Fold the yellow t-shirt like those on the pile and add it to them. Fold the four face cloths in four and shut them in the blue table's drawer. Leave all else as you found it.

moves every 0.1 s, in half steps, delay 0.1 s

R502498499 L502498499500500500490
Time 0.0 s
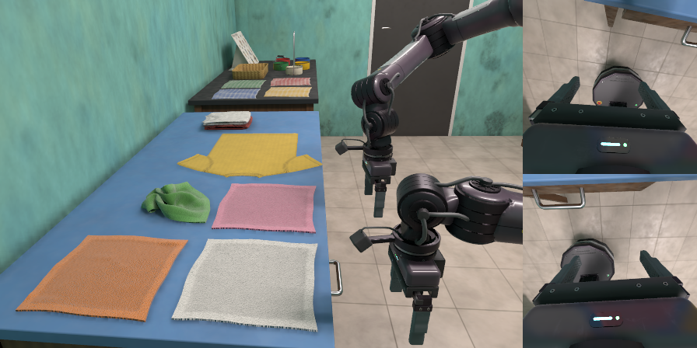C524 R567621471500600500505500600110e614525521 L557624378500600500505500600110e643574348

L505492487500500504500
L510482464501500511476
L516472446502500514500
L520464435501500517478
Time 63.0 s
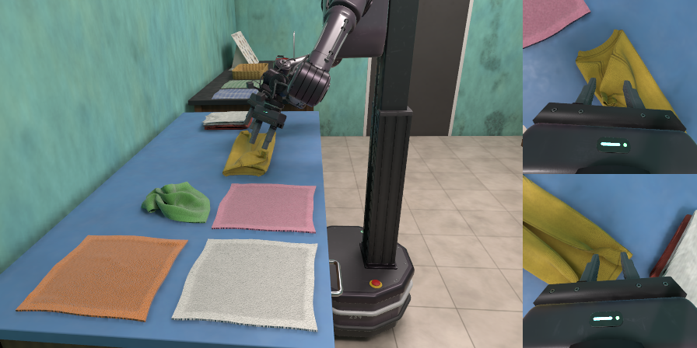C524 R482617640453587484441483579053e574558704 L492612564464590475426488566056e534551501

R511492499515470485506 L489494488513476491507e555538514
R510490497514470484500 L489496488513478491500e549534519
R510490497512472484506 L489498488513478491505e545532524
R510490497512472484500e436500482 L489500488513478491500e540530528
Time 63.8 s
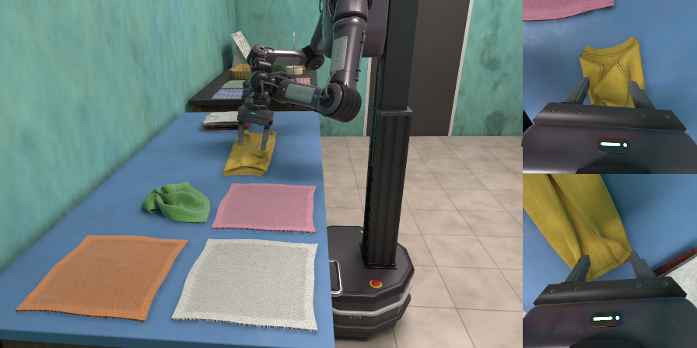C524 R485613639480597488410487542078e546553702 L487612559485598486407491535079e553565511

R512494501510478485505e419428518 L491500491511482492504e507516530
R512496498510478488500e431438507 L492500493510482493500e507516530
R512496496510478488504e442448497 L494500492510484493504e510516531
R510496497508480489500e450456491 L494500492510486493500e506512528
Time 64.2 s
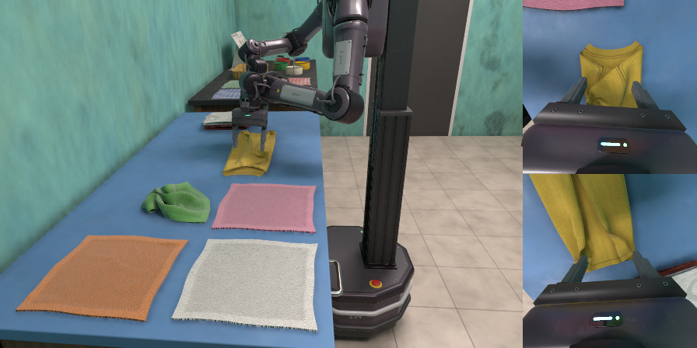C524 R487612639491599493403493525087e531539705 L484612558493600493402495521087e556568518

R509498495509482491500e457464487 L494500494508486494503e499508523
R509500495507484492500e462470484 L495502496506488494500
R508500498505486493500e470474487 L495500496506490494500
R506500499504492495500
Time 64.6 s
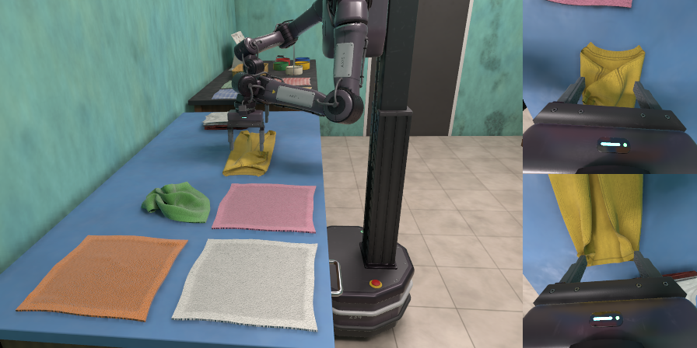C524 R489612639499600498401499512087e523532702 L483613556499600499401499511090e556570522

R504500498502498499503 L502498499500498500500
hold
hold
hold
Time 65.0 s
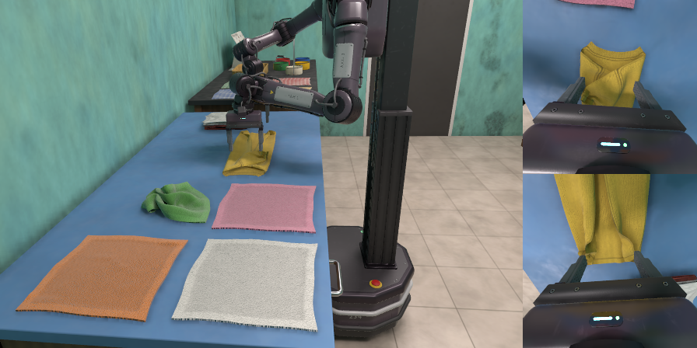C524 R489612638500600500400500509090e523531702 L483612556500600500400500509090e556569522

L500500500
hold
hold
hold
R502514492e491496491 L502514504
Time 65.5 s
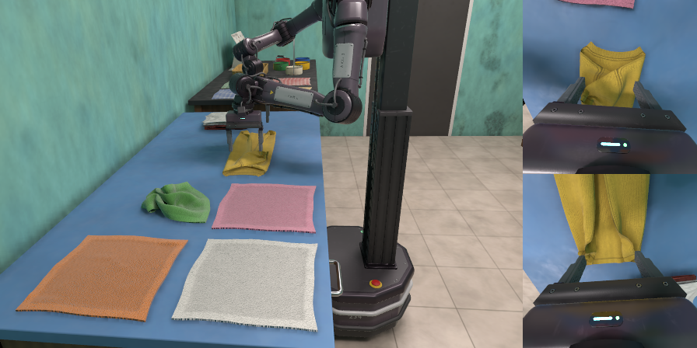C524 R489612638500600500400500509090e523531702 L482613556500600499400500509090e556569522

R500532484e483492484 L503532505
R499542478e476492477 L501542506
R500546475500498500500e473492471 L501546506501498502500
R502544474e477494469 L501544506
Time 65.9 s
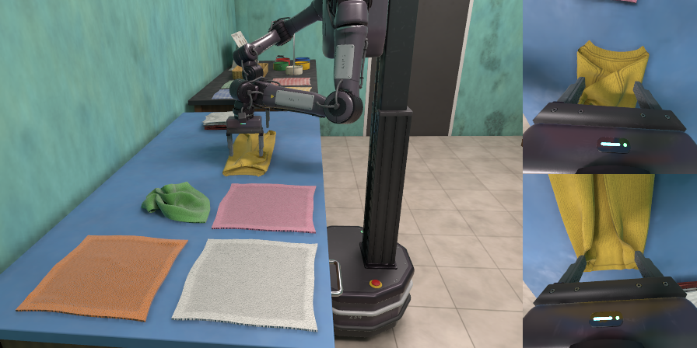C524 R489620635500600500400500509090e518530697 L482620557500600500400500509090e559572530

R500536479e486502474 L503536505500500500500
R502520490 L502520504
hold
hold
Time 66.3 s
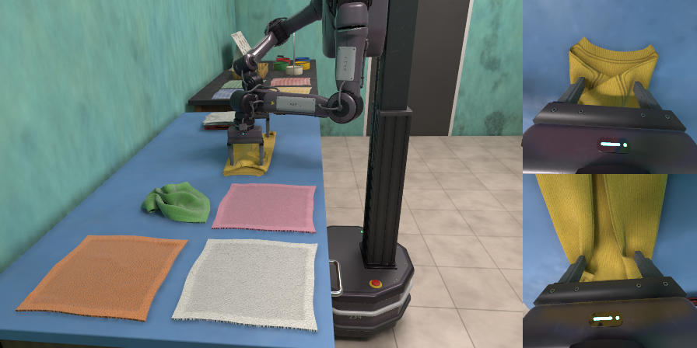C524 R489627631500600500400500509090e516530694 L482627558500600500400500509090e561573536

hold
hold
R502500499 L503500501
hold
R503500501 L502500499
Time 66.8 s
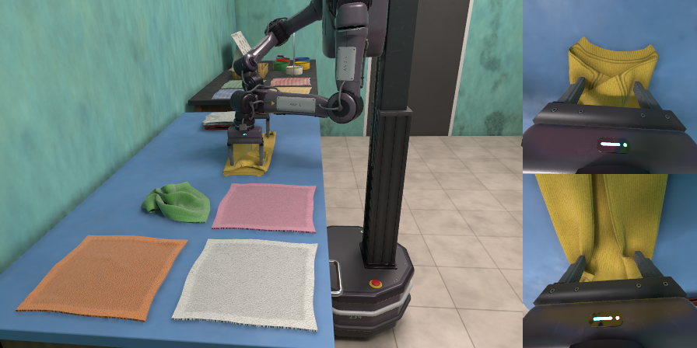C524 R489627631500600500400500509090e517530694 L482627558500600500400500509090e561573537

R503502501 L502500499
hold
L502502499
hold
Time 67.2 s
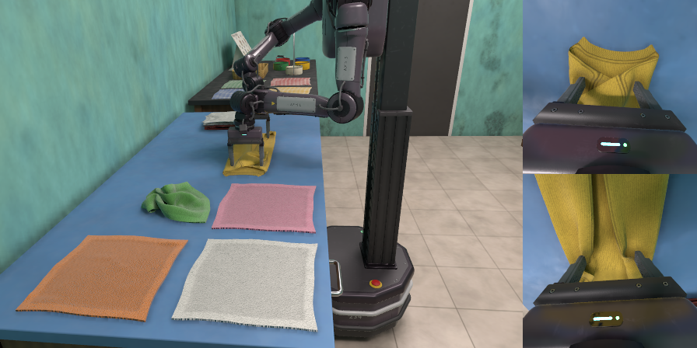C524 R489627631500600500400500509090e517530694 L482627558500600500400500509090e561573537

R502500499 L503502501
hold
hold
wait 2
R504500500500504500500 L496500500500502500500
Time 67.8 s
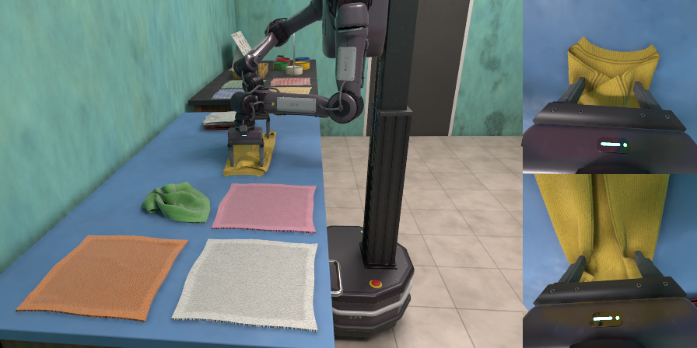C524 R489627631500600500400500509090e517531694 L483628558500600500400500509090e561573538

R510500502500508500500 L489502501500508500500
R514500501500510500500 L485502506500512500500
R516500500500514500500 L483502507500514500500
R518502500500516500500 L480500506500514500500
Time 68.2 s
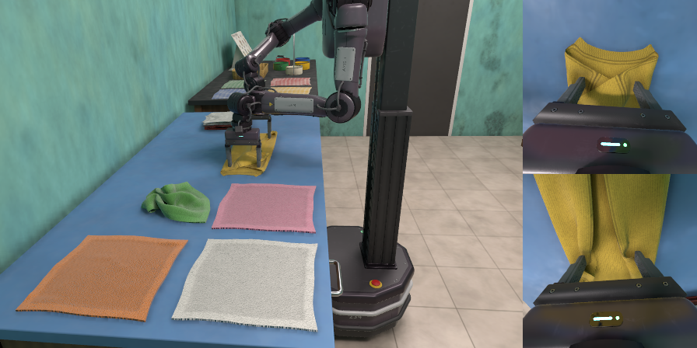C524 R491627631500600500401500517090e518531695 L479628559500600500401500517090e559573540

R521502500500516500500 L479500507501516502500
R522502499500516500500 L478502510501518502500
R521502498500518500500 L476502511500518500500
R521502498500520500500 L474502511500518500500
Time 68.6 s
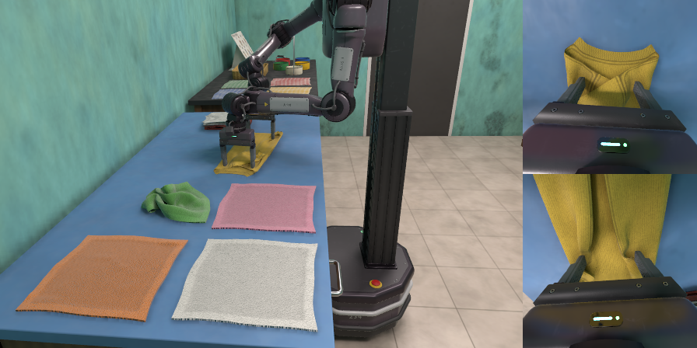C524 R495628631500600500404500529090e520533696 L474629561500600500404500529090e555573544

R523502497500520500500 L475502513500520500500
R524502494500520500500 L474502514500522500500
R524502494500522500500 L473502517501522502500
R525502491500522500500 L473502517501522502500
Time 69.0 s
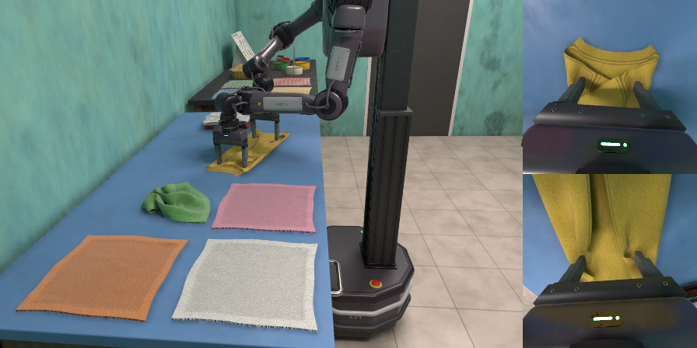C524 R500628630500600499410500544090e522535697 L468629564500600500410500544090e551572547

R524502489500524500500 L472502520500524500500
R520502491501518502500 L479502516500518500500
L490502507
R504502498502502499500
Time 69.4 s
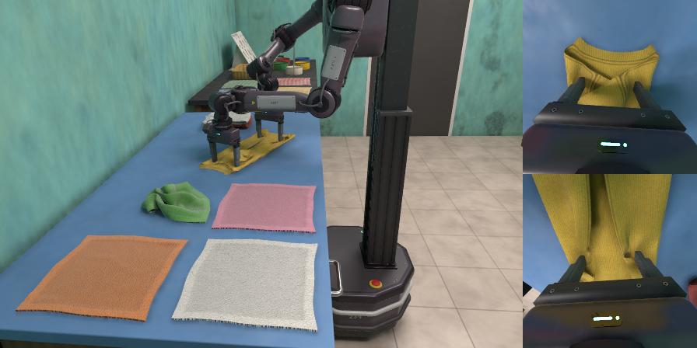C524 R503628629500600500417500555090e523537697 L463629568500600500416500555090e546571550

hold
hold
hold
R507500496500504500500 L498502505500506500500
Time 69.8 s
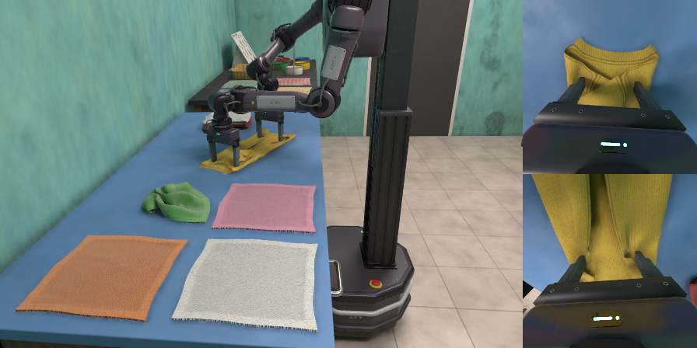C524 R504628629500600500417500556090e522537696 L463629568500600500416500555090e547572550

R515500490498514501500 L487504514500518500500
R522500486499522503500 L478504523499524503500
R522500486501526502500 L476504527499526503500
R522502481500526500500 L477502528500526500500
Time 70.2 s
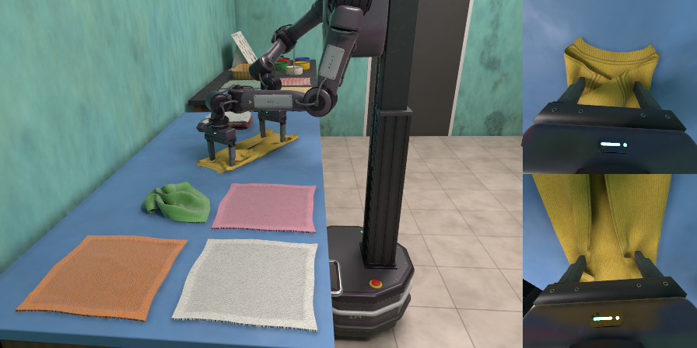C524 R507628626500600500426500567090e524539696 L459629572499600500426500568090e543570553

R519502481500526500500 L475502529500526500500
R519502481500524500500 L476502531501526502500
R519502481500524500500 L479502532501526502500
R518502479500526500500 L479502532500524500500
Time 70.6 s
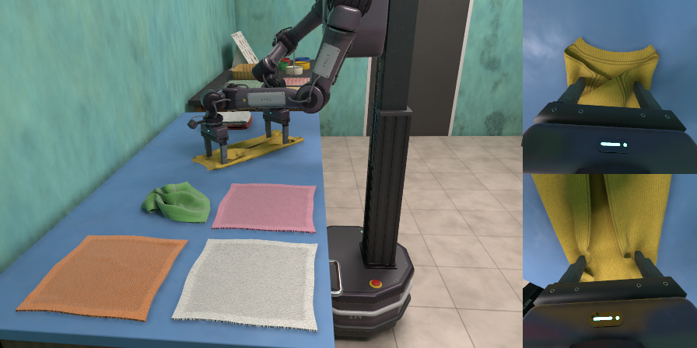C524 R511628622500600500440500580090e524542693 L453629579499600500441500581090e538568557

R517502477500526500500 L481502533502524499500
R513502477500526500500 L482502534502526499500
R513502477500526500500 L484502534501526502500
R513502477502524499500 L487502534501524502500
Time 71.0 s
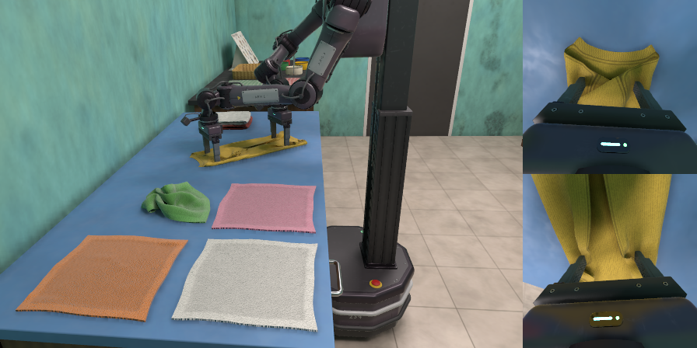C524 R514628618500600499457501590090e525545690 L448629586500600500458500591090e533565561

R510502476503524501500 L489502535500524500500
R507502476501524502500 L489504535500524500500
R508502477500522500500 L489502535501524502500
R507502478500522500500 L493502533501522502500
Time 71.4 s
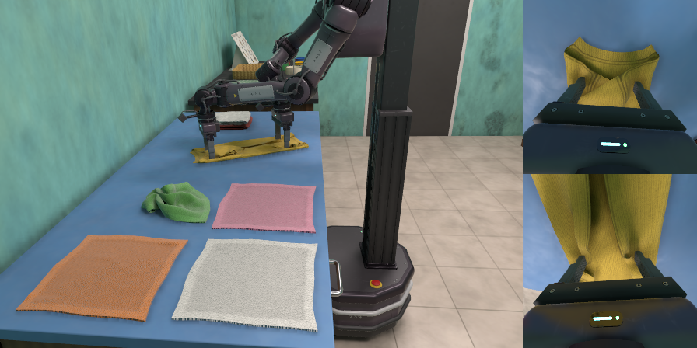C524 R516628613500600500474500597090e525548685 L445629594500600500475500597090e529563564

R504502478500522500500 L495502532500522500500
R502502478501520502500 L496502531500522500500
R502502478501520502500 L495504530502520499500
R502502478500520500500 L498502530502518499500
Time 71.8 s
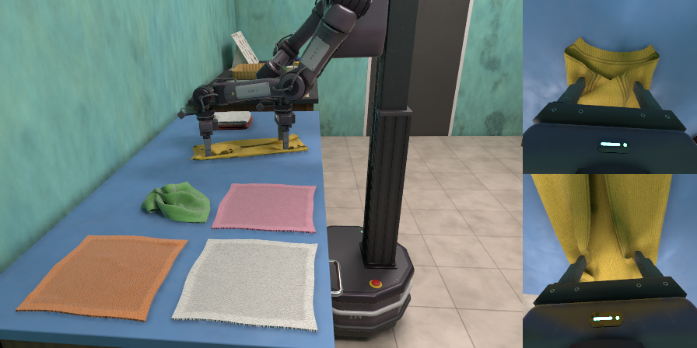C524 R516628609500600500487500599090e524550681 L444628600500600500489500599090e526560567

R500500500500500500500 L504502498500500500500
hold
R502500499
hold
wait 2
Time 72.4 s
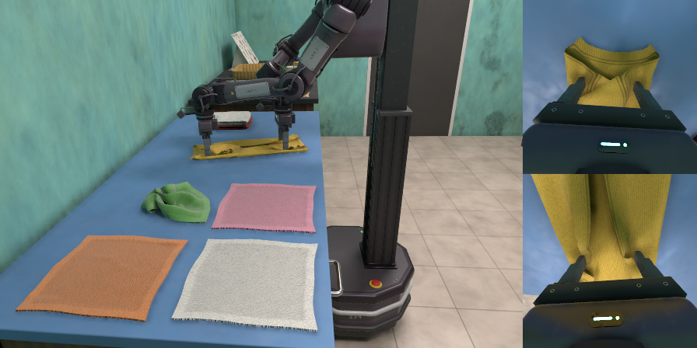C524 R516628609500600499488501599090e524550681 L444629600500600500489500599090e526560567

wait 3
R502494499 L504476486499504507492
R502490499e486486499 L507452476499510514490
R502486499e481480499 L511442469499512519500
R503482501e484482500 L513446468500512518500
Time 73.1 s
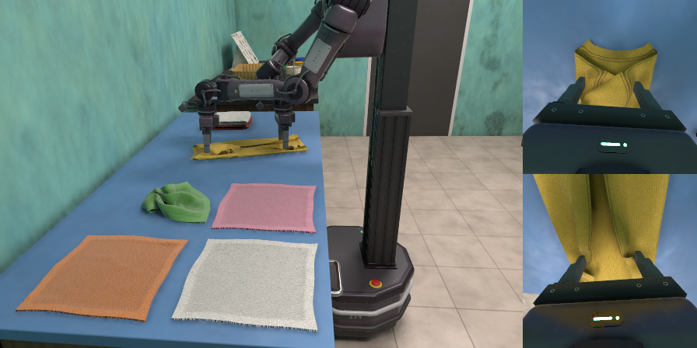C524 R516626609500600500488500599090e522547681 L445620595490600500495500600090e532565560

R504480503e485482501 L531466465499520512500
R505480504500498500500e484480504 L549488460499530507485
R503480505500490500500e480474506 L559498457503534505500
R504480507498478501495e476464511 L561498456503534505493
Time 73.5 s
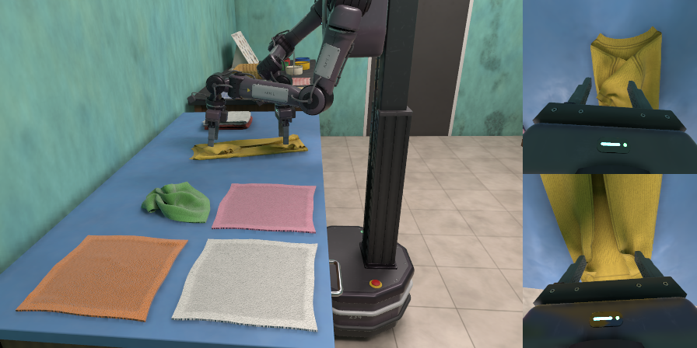C524 R517622610500600499484501599090e519543682 L453616587483599504515499599067e546571551

R505478509497472504500e475458513 L560498459500534504500
R507478512499468503489e478458514 L560498459500532504494
R508480514498466501500e480456518 L560498459502532504500
R508482514496464502494e483454518 L561498461502534504493
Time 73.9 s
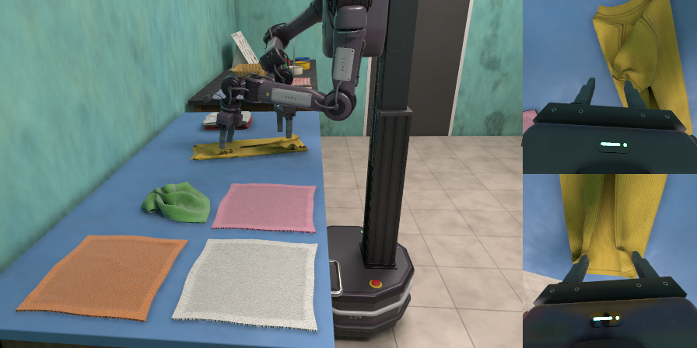C524 R518618612498600498461501592079e514533685 L467616578481598509539499592054e563573549

R509482518496464502500e483448518 L559498462503534505500
R509484518498466501500e487456518 L555498464503532505500
R507490512498480501500e495476512 L535498477499518503500
L511498492498506501500
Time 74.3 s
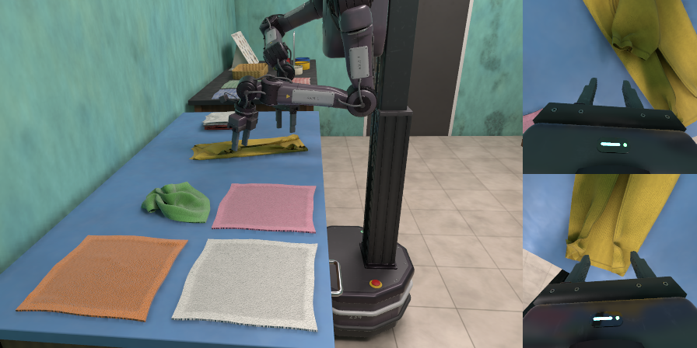C524 R519614616498600495441503581074e511525689 L477615571480597515558499581047e578572554

R500500500500500500500 Le489502492
L500500500
Le486504491
hold
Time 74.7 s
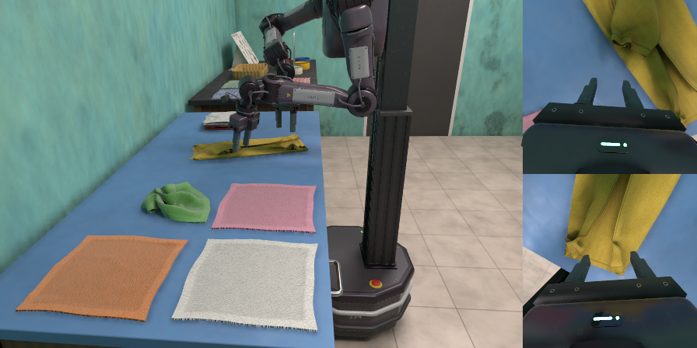C524 R519615616498600495441503581074e511525689 L477615570481597515559499581047e576572552

Le478504493
R502498499500498500494 L502498499500500500493
R504496507500488500500 L518500488500510500500
R508492516498474501489 L544498472501524502492
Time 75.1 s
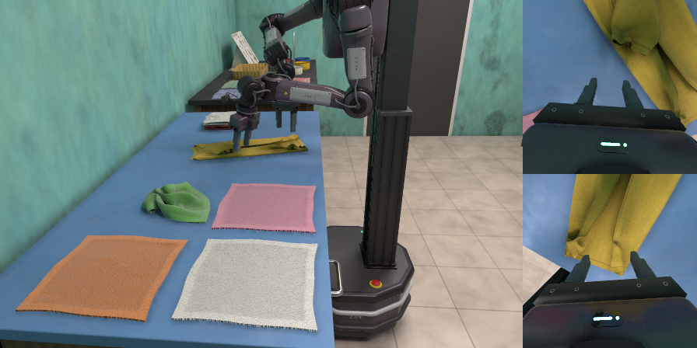C524 R519614616498600495438503578069e511524690 L478615569481597515561499579047e576572552

R513488520497464504500 L567498480499532503500e558484519
R515490524497462504495 L577502504496534500500e557484492
R515494524496464502500 L579504521495536498500e555486468
R512496523496464502495 L580506523494536497500e553484460
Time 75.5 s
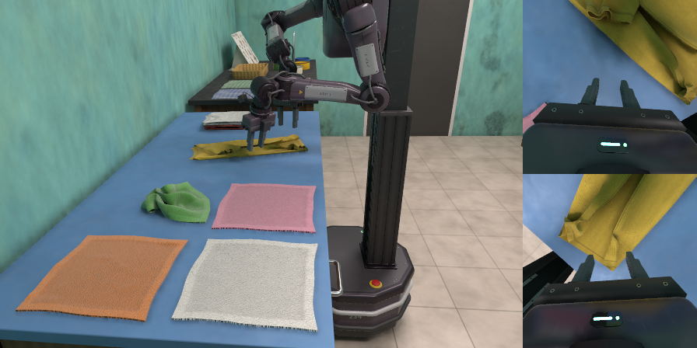C524 R522612621498600492419503559058e514521696 L494615569485597518579501561039e590569552

R512500523496464502500 L580504523494534497500
R514502522497464504495 L578504522494534497496
R515506519497464504500 L580504523495536496500
R513510516498466501495 L580504523495536496500
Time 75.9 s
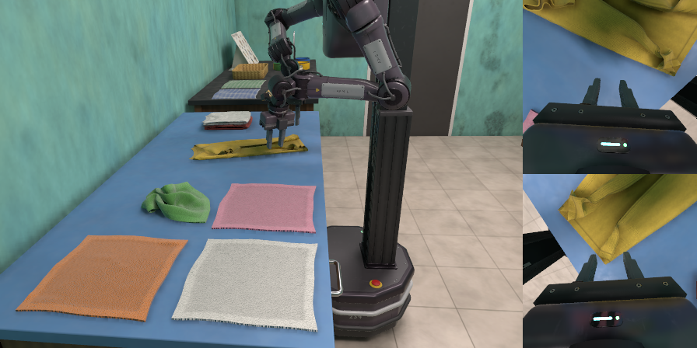C524 R525613626498599489406502534048e518519703 L512617574492598516593501537035e601563541

R513512511498468501500 L579504521495536496500
R511516508499470503496 L577504520495534498500
R508518502497470504500 L559506534497524499500
R508518498496472502497 L533508548499510498500
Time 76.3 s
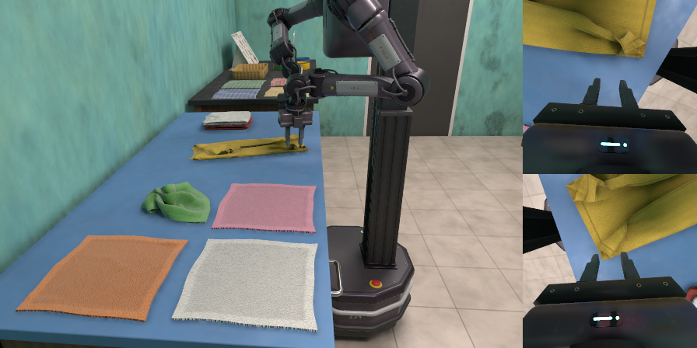C524 R527617628500599488401501510039e520519706 L527618580497599514599501514035e604559526

R506516494498474501500e494500494 L517510557
R503516494498476501500e491500487 L512510560
R502512492498480501500 L514508560
R502510492498482501500 L515508558
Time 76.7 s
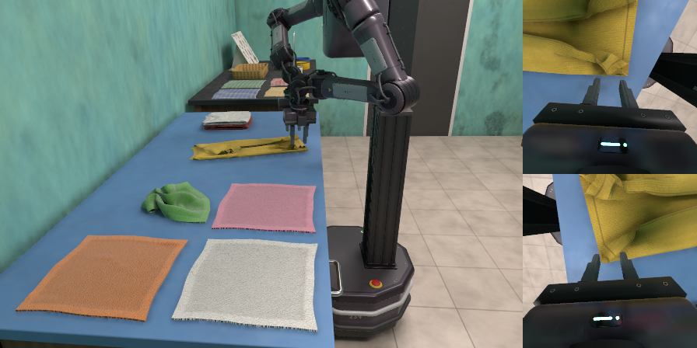C524 R527620627501599486400500492036e519520704 L530620593498599513599500513035e590564520

R503506494498488501500 L512506539
R503502496501494502497 L507502517
hold
R502498499500500500500
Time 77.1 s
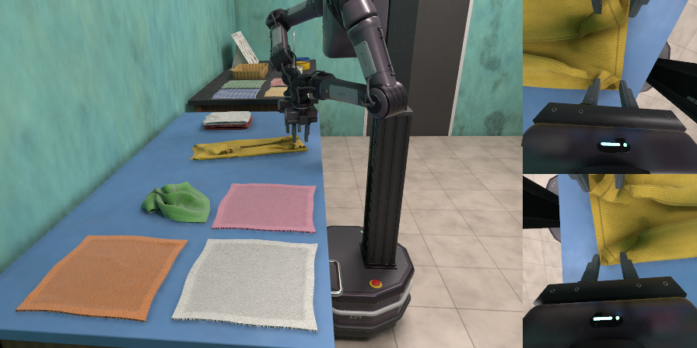C524 R527621626502599486401500486036e518520703 L532621598498599513599500513035e586565520

hold
hold
hold
R500504500 L500502500
R499518498 L500516500
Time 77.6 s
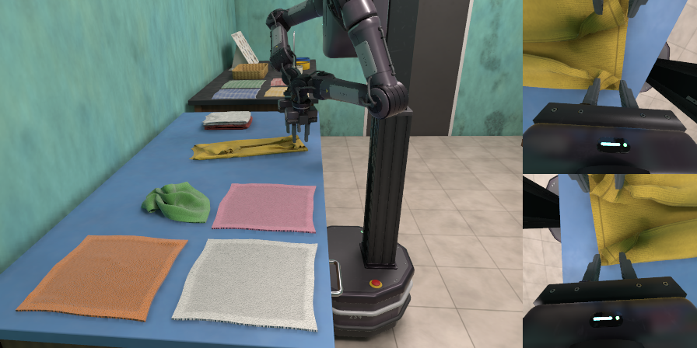C524 R527621626502599486401500486033e518520703 L532621598498599514599500513035e586565521

R499530498 L499530498
R497534499 L497532499
R498530501 L497524499
R500518500 L500506500500500500497
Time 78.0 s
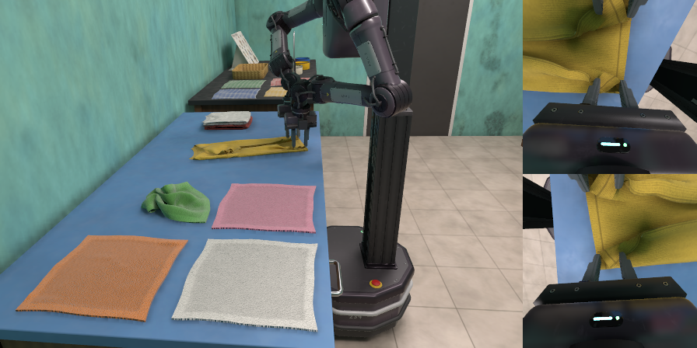C524 R527628626502599486401500486033e519524702 L531627598498599514599500513035e591565525

L502494499500500500496
R500502500 L501500497500500500509
L500506500
L501506502
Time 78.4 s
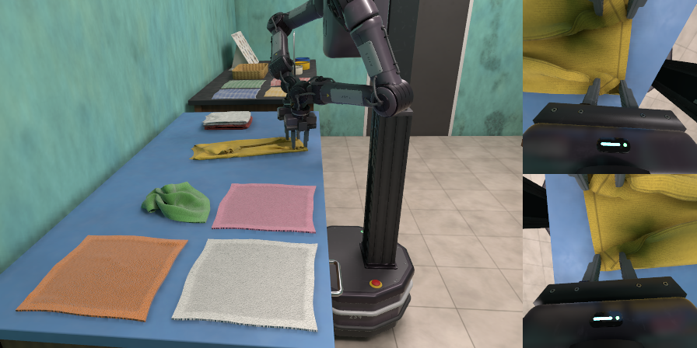C524 R527628626502599486401500486034e519524702 L531628598498599514599500513031e591565526

R502504499 L502506499
L502506499
hold
L502506499500500500500
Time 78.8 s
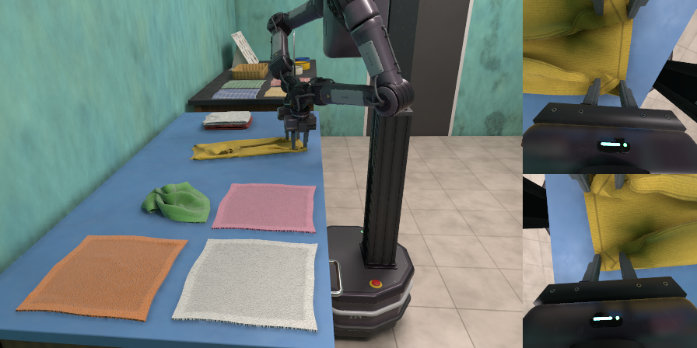C524 R527628626502599486401500486034e519524702 L531628598498599514599500513034e592565526

hold
hold
R500502500500500500492 L502504499500500500492
R499502498 L501504497
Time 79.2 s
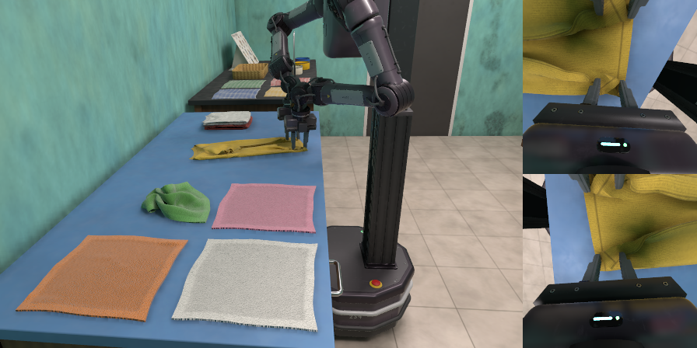C524 R527628626502599486401500486034e519524702 L531628598497599514599501514034e592565526

R497504499500502500490 L499504498499500498490
R497504499 L497506499
R496504500501500502490 L499506498499500498490
R497504499501500502490 L499504498500500500490
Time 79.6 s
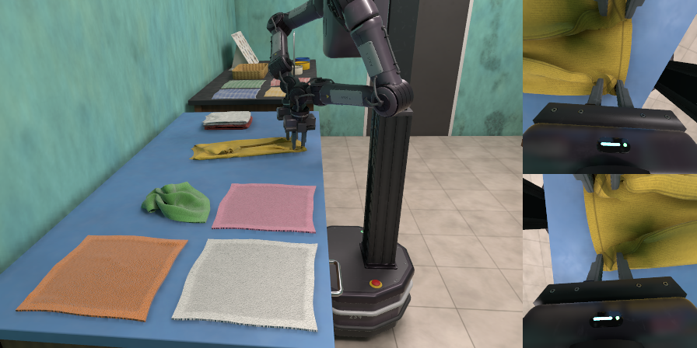C524 R526628626502599486401500487021e519524702 L529628598497599514599501514014e591565526

R496504500500500500490 L501506497501502497496
R497504499 L501506497
R497504499500500500494 L501506497499500498496
R496504500500500500494 L499506498
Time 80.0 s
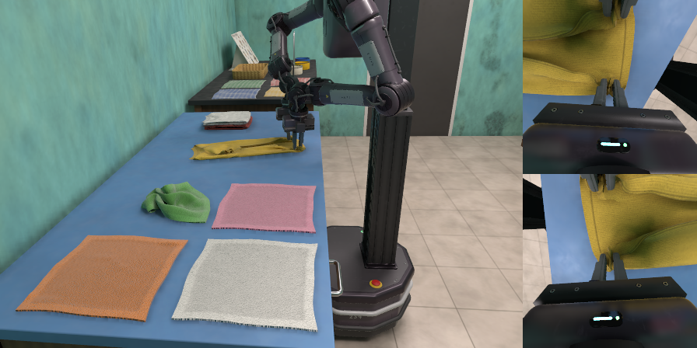C524 R525628625502599486401500487006e519524701 L529628598498599514599500513005e592565528

R496504500 L499506498
R495504498 L496506497500500500495
hold
R497504499501500502490
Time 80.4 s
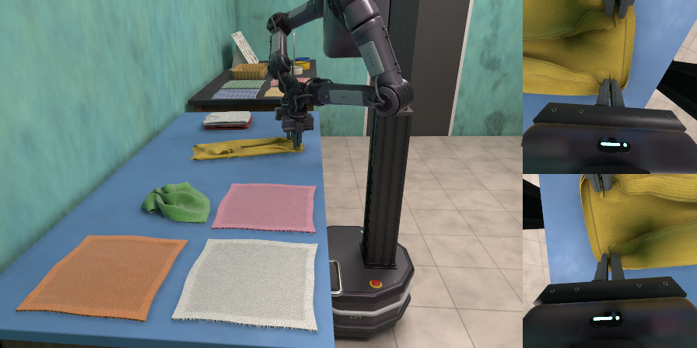C524 R524628625502599486401500486006e518524701 L528628598498599514599500513003e592565528

hold
hold
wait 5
R491496500 L491496496
R481486499 L482488496
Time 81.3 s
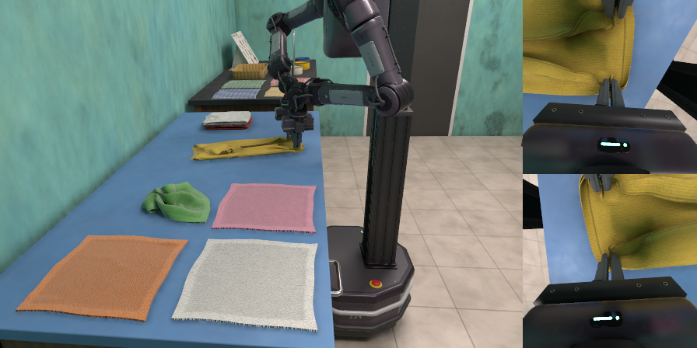C524 R524628625501599486401500486005e518524701 L528628598498599514599500513003e592566528

R475480495 L475482495
R475474495 L475476495
R474470494 L472470495
R469468494 L470468495
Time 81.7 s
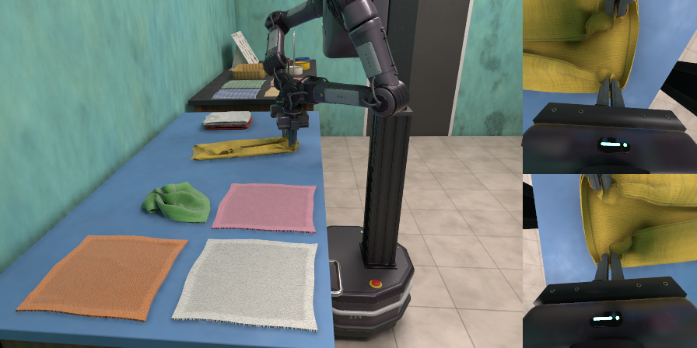C524 R518624625501599486401499486004e517520701 L522624597498599514599500513003e589567530

R468466495 L468466495
R466466496 L465466494
R465464494 L463464495
R462464493 L463464495
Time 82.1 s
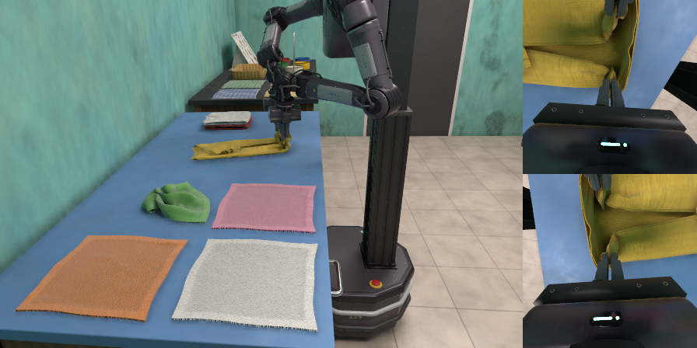C524 R510616624501599486401499486004e515516700 L515616596498599514599500513003e584569532

R462464493e487472493 L465464494
R462464493 L464464492
R465464494 L464464492
R465464494 L465464494
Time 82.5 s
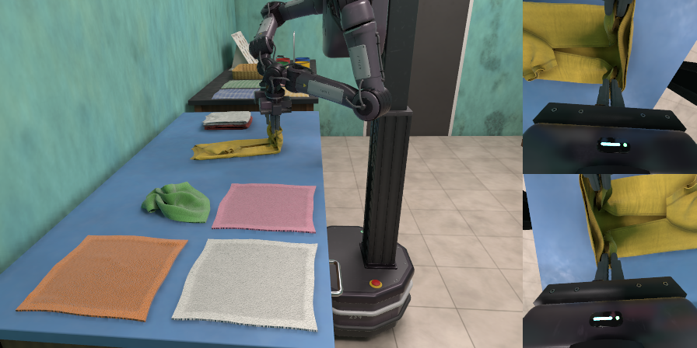C524 R502608622501599486401499486004e512510699 L506608594498599514599500513003e577571536

R466466496 L466466496
R469468494 L468468495
R472470495 L470470495
R475474495 L475474495
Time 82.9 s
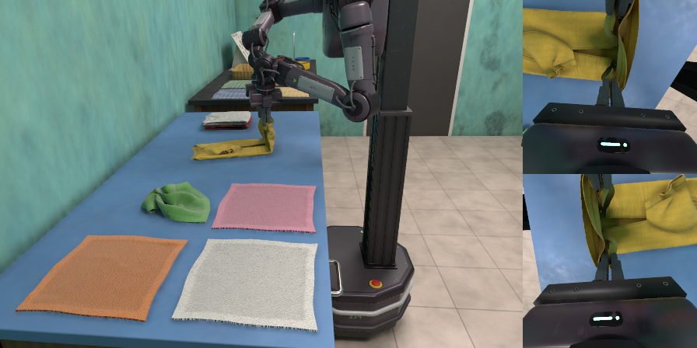C524 R494601621501599486401499486004e511507697 L498601593498599514599500513003e570573539

R478478496 L478478496
R482480496 L483480498e472504506
R490488498 L490488498
hold
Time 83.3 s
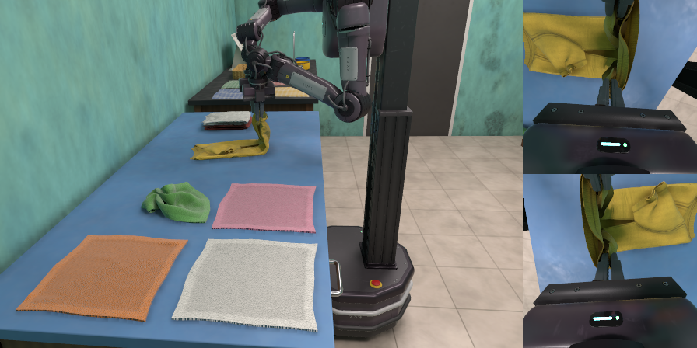C524 R489597621501599486401499486004e510505696 L493597593498599514599500513003e565573541

R502498499
hold
hold
hold
